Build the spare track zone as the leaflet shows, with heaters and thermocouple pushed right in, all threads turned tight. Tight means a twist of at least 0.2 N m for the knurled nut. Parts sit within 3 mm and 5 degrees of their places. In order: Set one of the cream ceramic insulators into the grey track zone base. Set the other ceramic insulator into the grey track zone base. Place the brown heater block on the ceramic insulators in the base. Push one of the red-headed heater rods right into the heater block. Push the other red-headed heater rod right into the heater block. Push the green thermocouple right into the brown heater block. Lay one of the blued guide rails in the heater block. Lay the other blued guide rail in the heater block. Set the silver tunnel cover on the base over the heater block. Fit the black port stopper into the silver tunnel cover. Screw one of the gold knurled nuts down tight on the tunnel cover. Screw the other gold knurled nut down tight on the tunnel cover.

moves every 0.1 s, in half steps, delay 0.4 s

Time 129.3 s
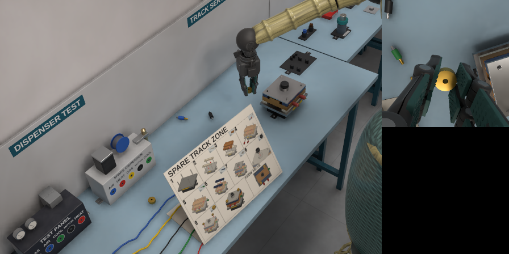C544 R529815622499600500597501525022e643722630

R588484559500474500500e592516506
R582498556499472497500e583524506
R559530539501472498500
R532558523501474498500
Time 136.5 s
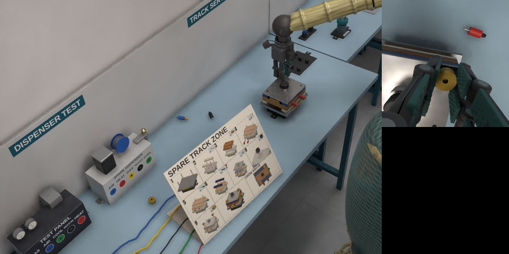C544 R563825650500600500573500568022e677734637

R500500500501606498500
R500500500500606500500e489476491
R501500498500608500500
R501500498500608500500e487474490
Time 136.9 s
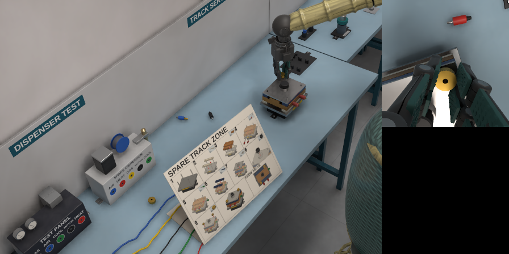C544 R563825650500600500599500513022e676730636

R501500498499608497500
R501500498498608499500e483472488
R501500498501606498500e484472486
R501500498501606498500
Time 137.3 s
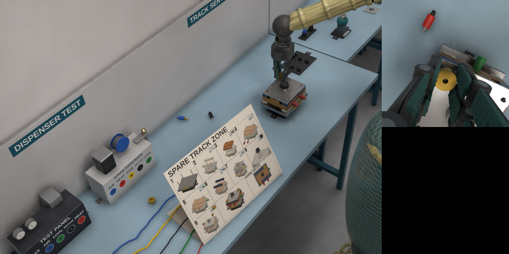C544 R563825650500600500584500446022e674725634

R501500498500608500500e479466484
R501500498501608498500
R501500498499606497500e476464481
R499500497500606500500
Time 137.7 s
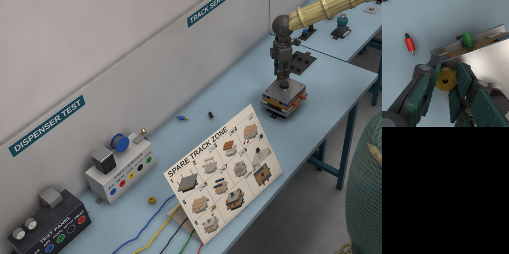C544 R563825650500600500510500400022e671719631

R501500498500606500500e471462476
R501500498501606498500
R499500497499606497500e465460471
R499500497498606499500
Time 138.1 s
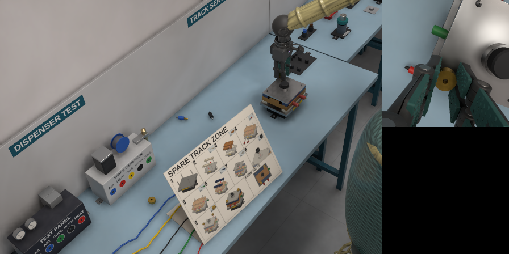C544 R563825650500600499435500424022e667711627

R499500497500608500500e458458466
R499500497501606498500
R499502497501606498500e450460460
R499502497501608498500
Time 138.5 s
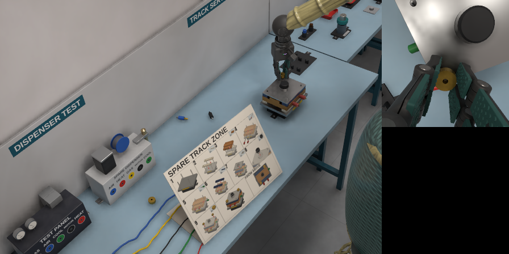C544 R563825650500600499400500493022e660702622

R499502497501606498500e443462455
R499502497501598498510
R499502497499562497500
R500500500501522498500
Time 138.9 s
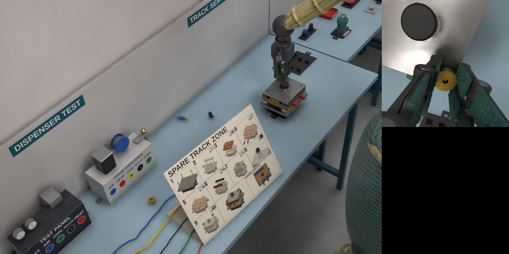C544 R563825650500600500426500567022e650693614

R502498501500504500500
R501500498500492500500
R499500497500454500500e527516523
R498500499500414500500
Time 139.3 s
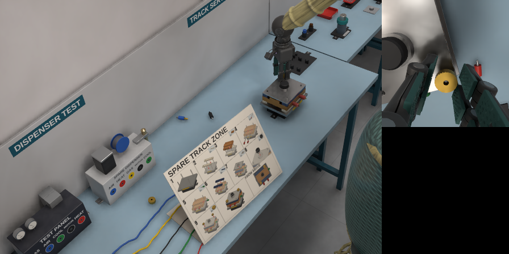C544 R563826650500600499473501596032e640687606

R501500503500396500500e558538547
R502498501500394500500
R500498500500396500500e553544543
R498500499500394500500
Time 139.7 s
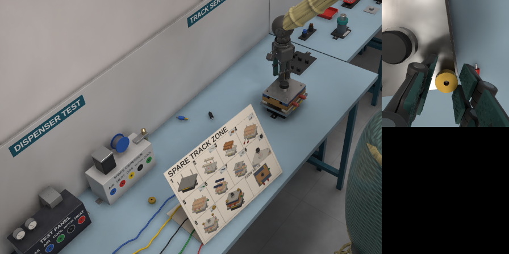C544 R563825649500600500454501589032e642688607

R498500499497392501500e544546539
R500500500498392499500e541546536
R500500500500394500500
R499500497500394500500e534542528
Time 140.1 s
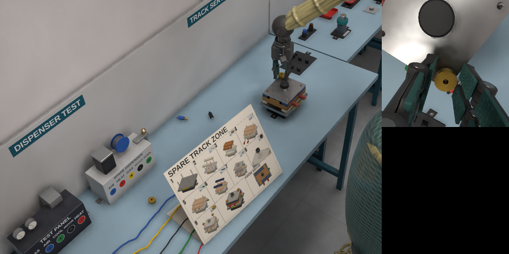C544 R563825650500600500404500529032e654696616

R499498497500394500500
R500500500499394502500e529540524
R500502500499394502500
R500500500500394500500e523540521
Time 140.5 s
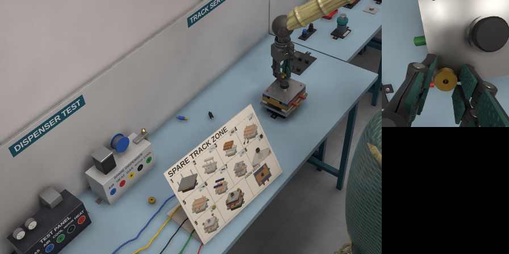C544 R563825650501600500413500451032e662705624

R499500497500394500500
R498500499500394500500e517536516
R499500497500394500500
R500498500500394500500e516532514
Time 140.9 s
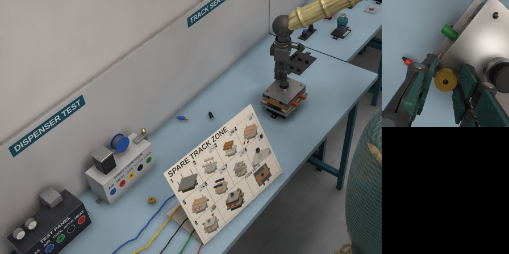C544 R563825650500600499475500403032e668714629

R501500498500394500500
R500500500500394500500e512528512
R500500500500392500500
R498500499499392502500e511528509
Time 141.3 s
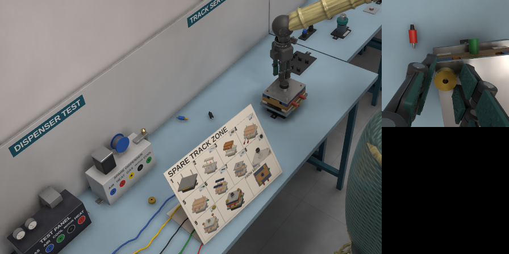C544 R563826650500600500542499409032e672721632

R499500497500394500500
R501500498500394500500e509526509
R498498499500392500500
R500500500500394500500e509526509
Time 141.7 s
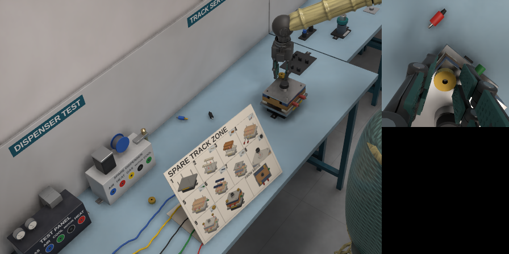C544 R563825650500600500597500477032e675727635

R498498499500396500500
R501500498500402500500e508520506
R501500498500436500500
R500500500500476500500
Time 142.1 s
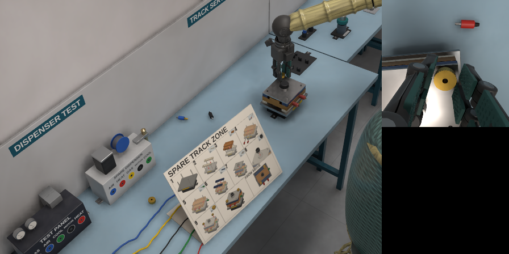C544 R563826650500600500584500554032e677732637

hold
hold
R499500497500500500486
hold
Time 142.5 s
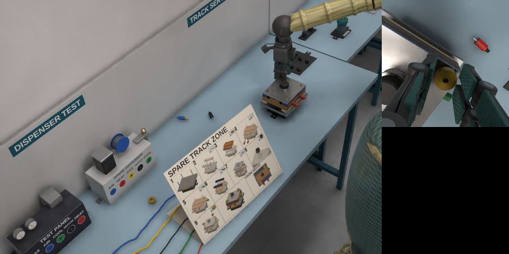C544 R563826650500600500541500591032e678736638

hold
hold
R500500500500506500500
R500500500500538500500
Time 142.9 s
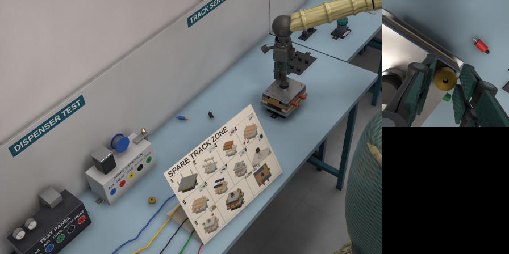C544 R563826650500600500541500591027e678736638

R500500500500578500500e495486496
R500500500500598500500
R500500500500602500500e493482495
R500500500500604500500
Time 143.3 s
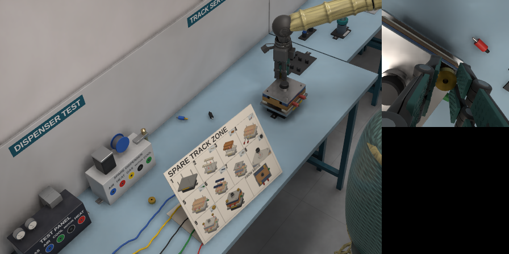C544 R563826650500600500546500589022e678736638

R500500500500606500500e492478492
R500500500501606498500e490482493
R500500500501606498500
R500500500500606500500e489474491
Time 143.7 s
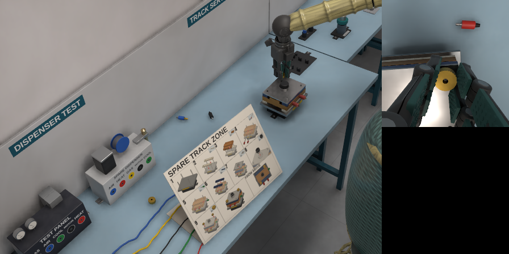C544 R563826650500600499593500537022e677733637

R500500500500606500500
R500500500501608498500e487474490
R501500498501608498500
R501500498500606500500e486470487
